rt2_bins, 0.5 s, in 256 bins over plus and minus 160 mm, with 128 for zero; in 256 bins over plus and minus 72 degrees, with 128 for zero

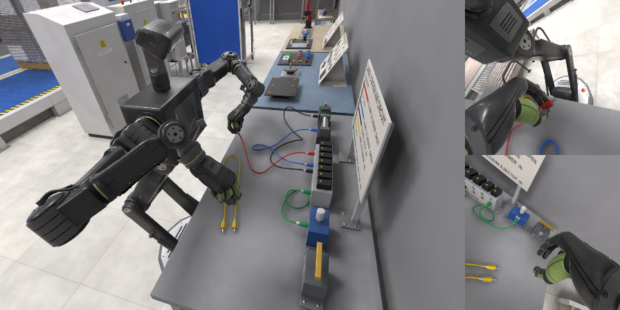R 346 -309 247, 0 0 -100, 100 -7 0, 24, tips 16 27 124, 24 66 125, 6 66 125, -10 40 66, -21 39 59. L 203 253 95, 0 0 -100, 74 67 0, 10, tips 16 -34 124, 23 -60 125, 6 -59 125, -10 -41 59, -21 -40 54. Base. Camera 542 -733 749, -28 74 -61, 95 30 -8

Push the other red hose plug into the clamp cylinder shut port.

0 129 128 128 128 128 128 190 128 128 128 128 128 128 128 128 128 128 128 128 128 128 128 180 139 127 129 128 74 255 128 128 128 128 128 128 128 128 128 127 127 127 128 128 127 128 128 128
